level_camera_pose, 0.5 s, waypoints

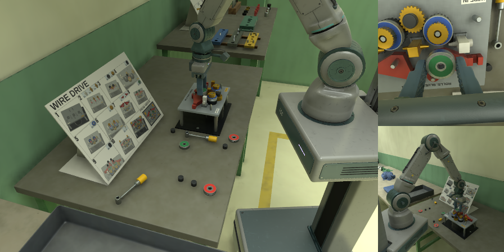R 43 533 987, 1 100 0, -30 0 -95, 39. Base. Camera 677, -1 58 81, 100 1 0
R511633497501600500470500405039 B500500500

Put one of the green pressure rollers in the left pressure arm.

R511636497501600500470500405029
